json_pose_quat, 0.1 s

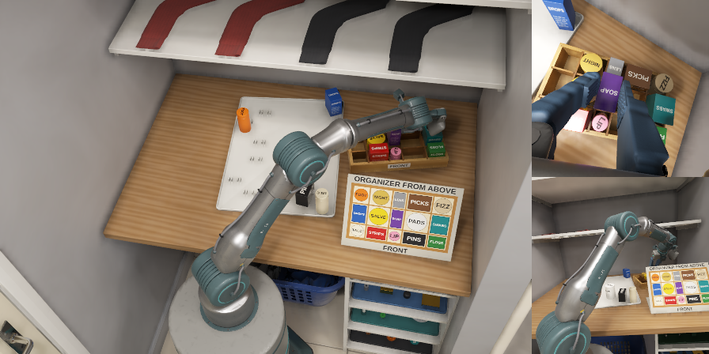R 664 -377 126, 57 19 -80, 31 -95 0, 32. Base. Camera -626 -467 1526, 56 25 -79, 29 -95 -9
{"arm": {"position": [0.664, -0.377, 0.126], "rotation": [0.051, -0.936, -0.150, -0.315], "gripper": 0.032}, "base": [0.000, 0.000, 0.000]}

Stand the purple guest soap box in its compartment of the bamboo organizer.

{"arm": {"position": [0.663, -0.378, 0.125], "rotation": [0.051, -0.936, -0.148, -0.315], "gripper": 0.027}}
